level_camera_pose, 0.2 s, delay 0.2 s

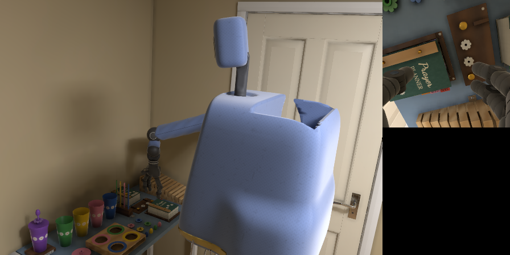R -182 914 1859, 0 100 -1, -64 1 77, 88, tips 0 -61 177, 15 48 178, -15 50 178. Base. Camera 1034, 2 26 97, 100 -6 0
R454729715500600499436501577088t500500500i500500500m500500500 B500500500

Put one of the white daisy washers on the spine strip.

R449733722500600500444500583054t500517500i500481500m500481500
